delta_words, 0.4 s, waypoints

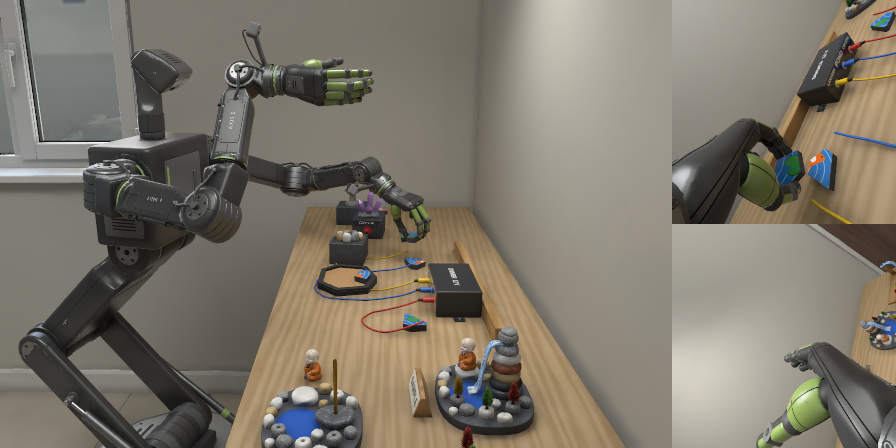R 31 44 1302, 89 -15 43, 46 23 -86, 96, tips 15 -12 123, 21 106 124, 4 106 125, -13 107 122, -28 104 102. L 208 495 1645, 31 95 -5, -70 27 66, 35, tips 15 -20 124, 23 -69 125, 6 -71 125, -10 -42 57, -22 -41 52. Base. Camera 579, 0 27 96, 100 1 0

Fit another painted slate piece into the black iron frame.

R right 0 tipaway 0 L left 4 up 3 near 51 tipaway 10 cw 34 tipright 5 close 15t501493499i500503500m500503499r500500500l501501501 B500500500
